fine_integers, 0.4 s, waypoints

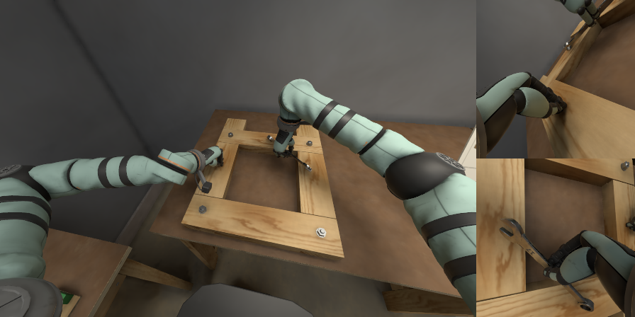R 577 -66 61, 37 -41 -84, -57 61 -55, 1, tips 13 30 104, 17 43 105, 3 44 105. L 501 161 48, 31 -6 -95, -89 33 -32, 0, tips 11 -42 103, 18 -41 105, 3 -43 105. Base. Camera 168 17 459, 66 16 -74, 19 -98 -3
57700,-6594,6122,-10394,26317,-7914,97,1259,3027,10389,1706,4347,10513,297,4421,10501,50056,16137,4794,-16594,23731,-3455,0,1109,-4249,10266,1849,-4109,10519,311,-4335,10495,0,0,0

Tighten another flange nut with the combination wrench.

57765,-6630,5769,-10193,26199,-8191,0,1382,4124,10014,1647,3512,10202,337,4057,10318,50153,16191,3547,-16691,23844,-3333,0,1267,-4086,10356,1780,-3879,10478,355,-4061,10480,1,0,0
